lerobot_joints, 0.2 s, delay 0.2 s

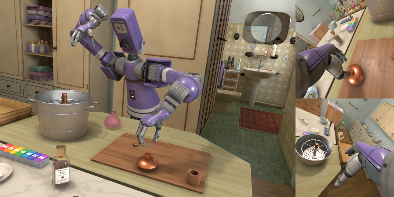R joints 158 42 -75 113 -76 115 -95, 345 -135 444, 0 0 -100, 97 -25 0, 96, tips 15 -12 123, 21 106 124, 4 106 125, -13 107 122. L joints 112 77 -91 65 115 -63 -45, 506 521 123, 0 0 -100, -89 45 0, 39, tips 15 -20 124, 21 -74 126, 4 -74 125, -12 -74 122. Torso joints 475. Base. Camera 1160 1014 505, -76 -60 -25, -63 77 9
{"right_j1.pos": 158.1, "right_j2.pos": 41.7, "right_j3.pos": -75.3, "right_j4.pos": 112.6, "right_j5.pos": -75.6, "right_j6.pos": 115.3, "right_j7.pos": -94.7, "right_grip.pos": 100, "right_thumb_x.pos": 15.0, "right_thumb_y.pos": -12.1, "right_thumb_z.pos": 123.1, "right_index_x.pos": 21.1, "right_index_y.pos": 105.7, "right_index_z.pos": 124.2, "right_middle_x.pos": 4.0, "right_middle_y.pos": 106.3, "right_middle_z.pos": 125.3, "right_ring_x.pos": -12.5, "right_ring_y.pos": 106.7, "right_ring_z.pos": 121.6, "left_j1.pos": 111.6, "left_j2.pos": 77.5, "left_j3.pos": -90.6, "left_j4.pos": 65.1, "left_j5.pos": 115.2, "left_j6.pos": -62.9, "left_j7.pos": -45.4, "left_grip.pos": 41, "left_thumb_x.pos": 15.0, "left_thumb_y.pos": -19.6, "left_thumb_z.pos": 123.9, "left_index_x.pos": 21.1, "left_index_y.pos": -73.7, "left_index_z.pos": 125.5, "left_middle_x.pos": 4.5, "left_middle_y.pos": -73.5, "left_middle_z.pos": 125.0, "left_ring_x.pos": -12.4, "left_ring_y.pos": -74.2, "left_ring_z.pos": 121.9, "t1.pos": 474.6, "forward.pos": 0.0, "left.pos": 0.0, "turn_left.pos": 0.0}

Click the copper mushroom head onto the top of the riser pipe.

{"right_j1.pos": 158.1, "right_j2.pos": 41.7, "right_j3.pos": -75.3, "right_j4.pos": 112.5, "right_j5.pos": -75.5, "right_j6.pos": 115.3, "right_j7.pos": -94.7, "right_grip.pos": 100, "right_thumb_x.pos": 14.9, "right_thumb_y.pos": -12.0, "right_thumb_z.pos": 123.1, "right_index_x.pos": 21.1, "right_index_y.pos": 105.6, "right_index_z.pos": 124.2, "right_middle_x.pos": 3.9, "right_middle_y.pos": 106.3, "right_middle_z.pos": 125.3, "right_ring_x.pos": -12.6, "right_ring_y.pos": 106.7, "right_ring_z.pos": 121.6, "left_j1.pos": 109.0, "left_j2.pos": 77.2, "left_j3.pos": -90.6, "left_j4.pos": 63.5, "left_j5.pos": 116.9, "left_j6.pos": -61.2, "left_j7.pos": -47.9, "left_grip.pos": 41, "left_thumb_x.pos": 15.1, "left_thumb_y.pos": -19.3, "left_thumb_z.pos": 124.0, "left_index_x.pos": 21.0, "left_index_y.pos": -74.2, "left_index_z.pos": 125.4, "left_middle_x.pos": 4.4, "left_middle_y.pos": -73.3, "left_middle_z.pos": 124.4, "left_ring_x.pos": -12.4, "left_ring_y.pos": -74.1, "left_ring_z.pos": 121.9, "t1.pos": 474.7, "forward.pos": -0.2, "left.pos": 0.0, "turn_left.pos": 0.0}
